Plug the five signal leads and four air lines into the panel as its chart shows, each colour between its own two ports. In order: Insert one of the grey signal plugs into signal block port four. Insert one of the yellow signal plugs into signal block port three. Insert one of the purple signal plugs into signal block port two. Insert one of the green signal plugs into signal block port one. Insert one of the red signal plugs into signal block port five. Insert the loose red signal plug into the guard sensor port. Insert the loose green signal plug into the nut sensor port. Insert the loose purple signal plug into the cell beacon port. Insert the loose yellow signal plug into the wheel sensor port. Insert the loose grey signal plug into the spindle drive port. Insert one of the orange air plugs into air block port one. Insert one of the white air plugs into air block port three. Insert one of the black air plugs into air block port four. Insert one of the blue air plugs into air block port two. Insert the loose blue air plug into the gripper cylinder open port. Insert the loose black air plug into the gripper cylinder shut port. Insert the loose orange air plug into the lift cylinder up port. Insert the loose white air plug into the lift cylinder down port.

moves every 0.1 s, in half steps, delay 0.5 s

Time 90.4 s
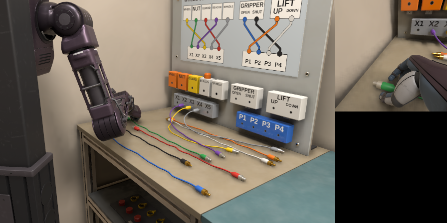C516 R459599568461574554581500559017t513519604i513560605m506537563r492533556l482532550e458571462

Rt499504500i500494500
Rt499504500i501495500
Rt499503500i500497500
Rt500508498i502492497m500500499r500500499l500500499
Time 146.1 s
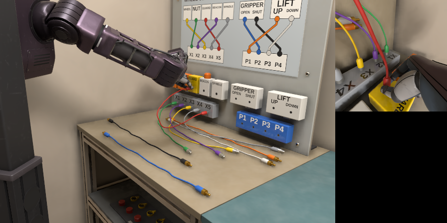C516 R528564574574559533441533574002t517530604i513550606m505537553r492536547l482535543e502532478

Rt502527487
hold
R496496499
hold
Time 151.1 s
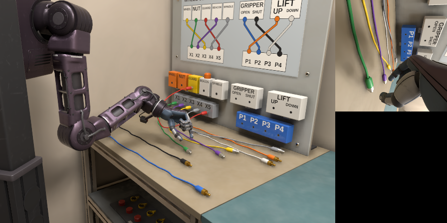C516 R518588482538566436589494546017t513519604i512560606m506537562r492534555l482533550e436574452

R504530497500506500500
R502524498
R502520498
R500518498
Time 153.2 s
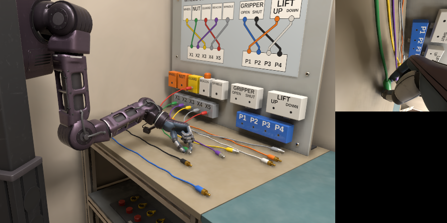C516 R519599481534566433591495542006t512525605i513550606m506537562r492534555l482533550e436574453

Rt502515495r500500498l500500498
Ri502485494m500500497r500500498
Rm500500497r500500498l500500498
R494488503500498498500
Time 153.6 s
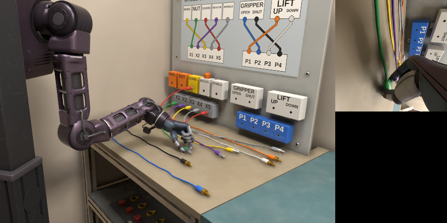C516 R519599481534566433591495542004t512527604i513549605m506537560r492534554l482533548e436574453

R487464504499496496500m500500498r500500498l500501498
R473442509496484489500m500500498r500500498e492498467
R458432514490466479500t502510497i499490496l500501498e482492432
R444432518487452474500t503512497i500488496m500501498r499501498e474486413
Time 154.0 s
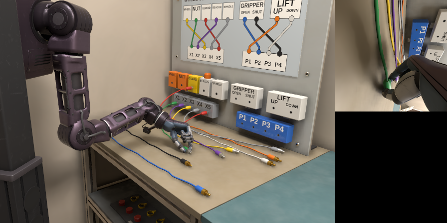C516 R519599481534566433591495542003t512527604i515549605m506537557r492534551l482533546e436574453

R439434525487446470500t503513496i501487495e487478403
R441440533487444470500t503515495i503485494e520470397
R442448539485444472500i502485494r500501499e532468407
R445452546485444472500t501515495e536470427
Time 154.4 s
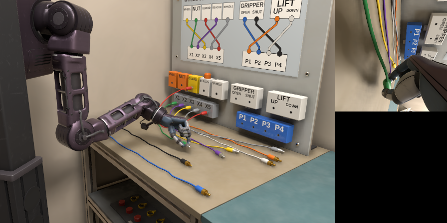C516 R516591482543563435587491549003t512527604i516549605m506537554r492534549l482534544e434574446

R447452554485442474500r500501500e545474443
R450454564484442477500e556478464
R456458575482442479500e566484482
R463460590478442481500e581490508
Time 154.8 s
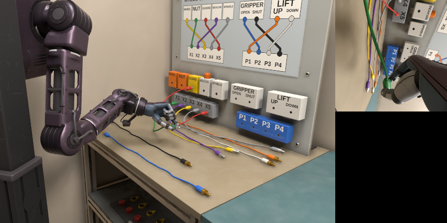C516 R506577488575546452561482577004t514527604i515549605m506538552r491535547l482535543e435568427

R470464603478442488500e597496533
R480468613477444494500e612496561
R491474621474448501500e621492586
R502480626472454505500e619482607
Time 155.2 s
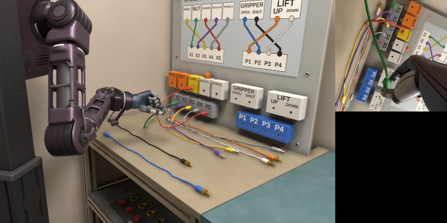C516 R496567500594528482523484596004t514527604i513549605m506538552r492535547l482535543e445564420

R513486628472460511500e610472618
R523490628470466515500e597462623
R529496627471472519500e583452623
R536500624469476522500e572442621
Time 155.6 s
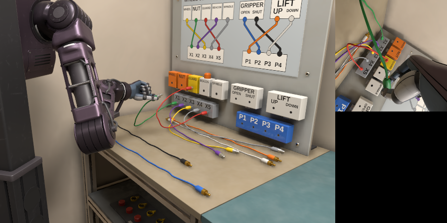C516 R491560521597521515485499599004t514527604i513549605m506538552r492536547l482535543e465564431

R546504622470480524500e554440620
R554508620470484526500t500515495
R559512617468488528500
R557514602474490525500
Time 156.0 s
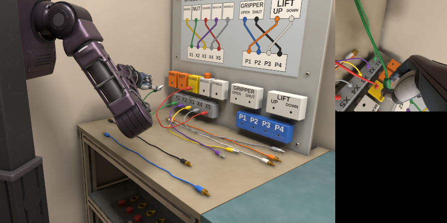C516 R494559547588533534460516590004t514527604i513549605m506538552r492536547l482535543e484558455

R548512577485494517500
R535510547
R518504519498498502500
hold
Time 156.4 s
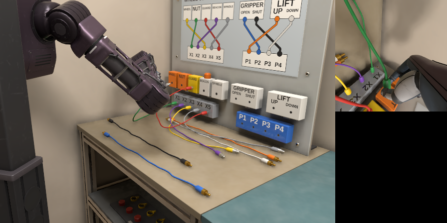C516 R503561571577553534446527580004t514527604i513549605m506538552r492536547l482535543e491547480

hold
hold
R498498500
hold
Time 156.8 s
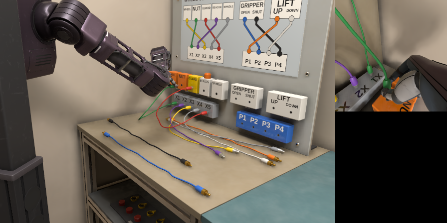C516 R511565585570564531441529575004t513527604i513549605m506538552r492536547l482535543e490541491

hold
R500496498
Rt499515495
hold
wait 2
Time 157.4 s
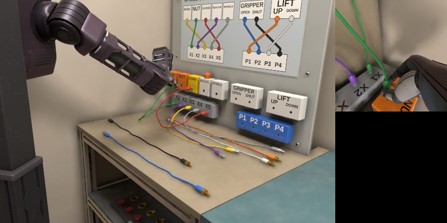C516 R512565585570564531440529575004t513527604i513549605m506538552r492536547l482535543e490541492

hold
hold
hold
hold
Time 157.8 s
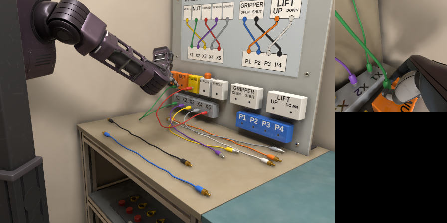C516 R512564585570564531440529575004t512527604i513549605m506538552r492536547l482535543e490540491

Rt503515495
hold
R498498502500504502500
R503500506498512502500
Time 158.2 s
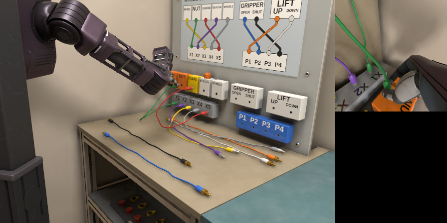C516 R512564585570564531440529575004t511527604i513549605m506538552r492536547l482535543e490540491

R508500509498514502500
R508498509498510502500
R507498505
R505498505
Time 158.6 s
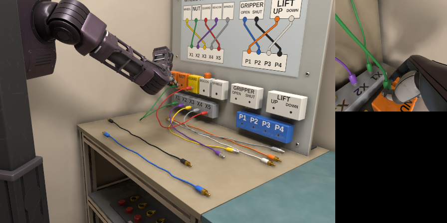C516 R512564586570564531441529575004t512527604i513549605m506538552r492536547l482535543e490540492

R503498504
R500498502
hold
hold
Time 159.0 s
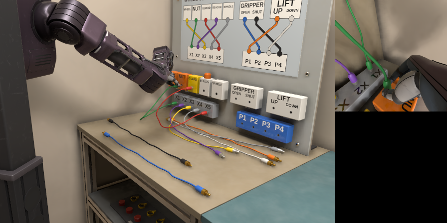C516 R514565587571566525446529579004t512527604i513549605m506538552r492536547l482535543e489539495

hold
hold
R504498501t502523491i504478490m500500501
R507498503t503527488i505475487
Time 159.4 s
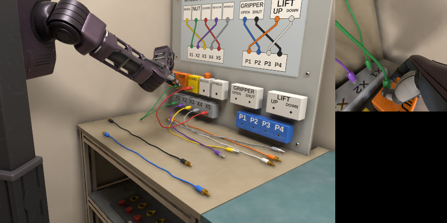C516 R515565588571566525446529579004t513527604i513549605m506538552r492536547l482535543e488539496

R509498505t503528487i506474486
R511498504i505474486
hold
hold
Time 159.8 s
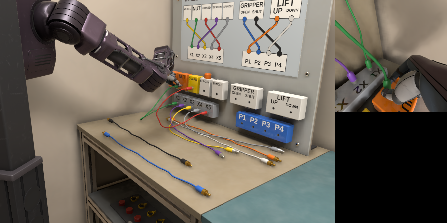C516 R515565588571566525446529579004t513527604i513548605m506538552r492536547l482535543e488539496

hold
hold
hold
R511498502
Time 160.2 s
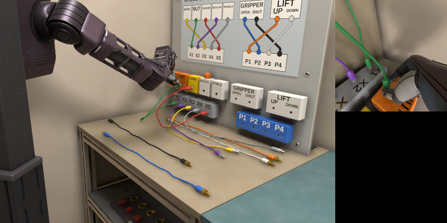C516 R516565588571566525445529579003t513528604i513548605m506538553r492536547l482535543e488538496

R515496505
R518496507
R519496507
hold
hold
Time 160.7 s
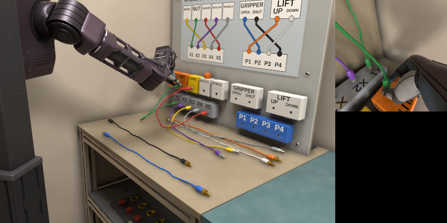C516 R516565588571566525445529579003t514528604i513548605m506538553r492536547l482535543e488538496

Rt500527488m500500499
hold
hold
hold
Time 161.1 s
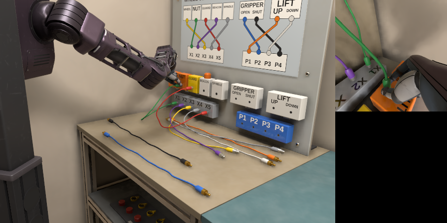C516 R517564589570566525445529578003t515528604i514548605m506538553r492536547l482535543e488537497

R506498499
R502500498
R495500497
R491500495
hold
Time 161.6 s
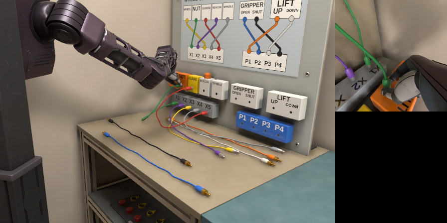C516 R517564589570566525445529578003t514528604i514549605m506538552r492536547l482535543e488537497

R493500495
hold
hold
hold
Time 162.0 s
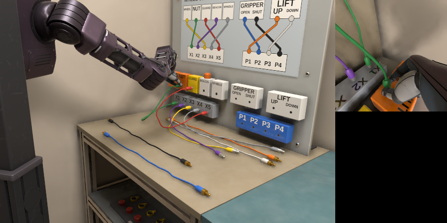C516 R517565589571566525445529579003t512528604i513548605m506538552r492536547l482535543e488538497

R496498499
hold
hold
hold
